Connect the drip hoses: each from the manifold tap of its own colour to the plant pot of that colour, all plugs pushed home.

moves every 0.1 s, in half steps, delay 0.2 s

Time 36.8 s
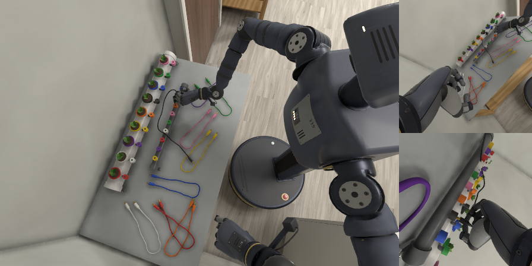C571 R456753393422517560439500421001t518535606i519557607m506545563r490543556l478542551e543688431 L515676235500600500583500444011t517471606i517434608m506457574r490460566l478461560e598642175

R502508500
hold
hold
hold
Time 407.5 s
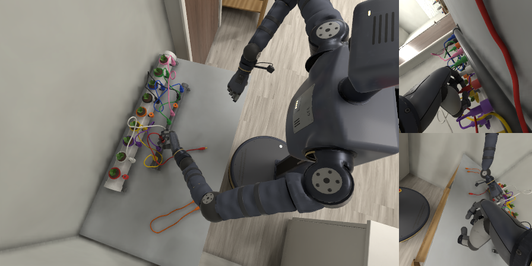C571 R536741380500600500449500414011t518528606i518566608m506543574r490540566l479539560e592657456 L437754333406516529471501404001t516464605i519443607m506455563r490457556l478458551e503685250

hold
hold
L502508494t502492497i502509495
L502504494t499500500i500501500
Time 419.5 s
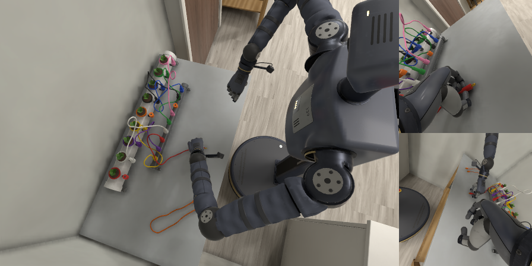C571 R535741380500600500449500414011t518528606i518566608m506543574r490540566l479539560e592657456 L487776322500600500514500401000t517464605i519443607m506456566r491460558l479461553e503678237

L479444485497486520500m500499498r500499499l500499499
L469438479495482526500
L463440475491480530500
L457440472491480532500r500499499l500499499
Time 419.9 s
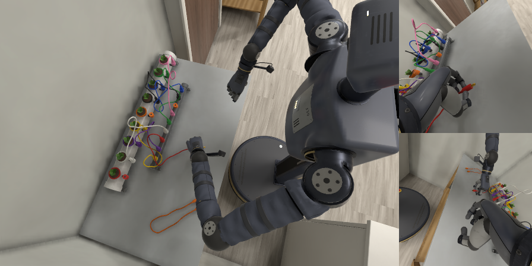C571 R536741380500600500449500414011t518528606i518566608m506543574r490540566l479539560e592657456 L484765320489599498522500402000t517464605i519443607m506456564r490459557l479460552e508680227

L453442470489482532500e511494476
L449444468489486532500
L447448466487488533500
L445450462485490533500
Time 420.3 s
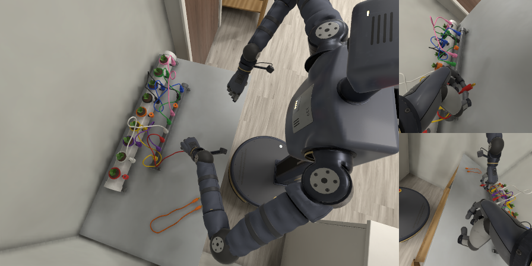C571 R536741380500600500449500414011t518528606i518566608m506543574r490540566l479539560e592657456 L474752313468594488535500406000t517464605i519443607m506455563r490458556l478459551e511679222

L441448462485492533500
L439450462485494533500
L437454462485496533500
L435456464483500535500
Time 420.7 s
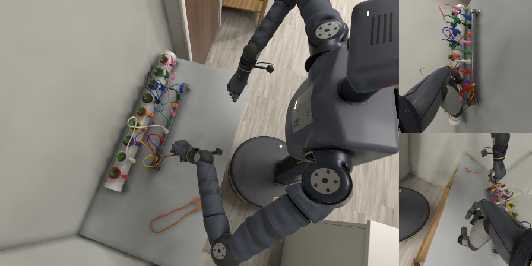C571 R536741380500600500449500414011t518528606i518566608m506543574r490540566l479539560e592657456 L460741305448582476542500409000t517464605i519443607m506455563r490458556l478459551e512677219

L433460465483502535500e498484494
L431464465485504533500e498484494
L427470467485506533500e502492492
L425478469485510533500e502500496
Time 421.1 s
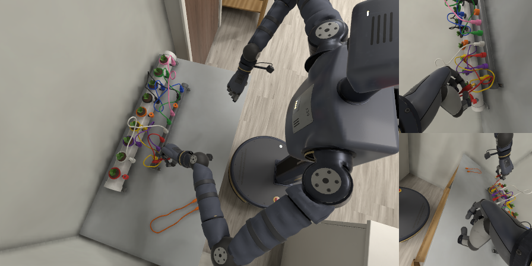C571 R536741380500600500449500414011t518528606i518566608m506543574r490540566l479539560e592657456 L446731297430563468542500409000t517464605i519443607m506455563r490458556l478459551e512674217

L425488473487512533500e502508502
L423498477489514532500e504516506
L425508479491516532500e506528510
L429520481491518532500e509540516
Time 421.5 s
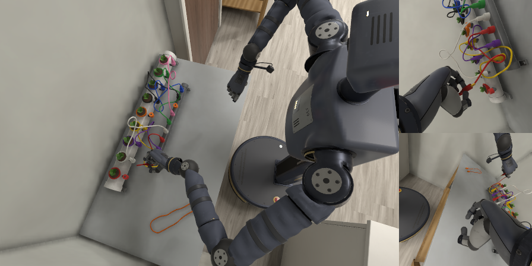C571 R536741380500600500449500414011t518528606i518566608m506543574r490540566l479539560e592657456 L429726291415541468535500406000t517464605i519443607m506455563r490458556l478459551e512675218

L437542482493516528500e509554528
L445558486495514520500
L445556486496508510500
L441540486
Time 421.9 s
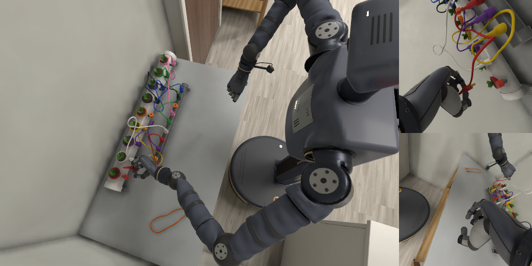C571 R536741380500600500449500414011t518528606i518566608m506543574r490540566l479539560e592657456 L414732287405520477524500403000t517464605i519443607m506455563r490458556l478459551e513685223

L446522488
L454508490t503484492i504517489r499499500l500499500
L464502493t503482490i504518489
L476502495
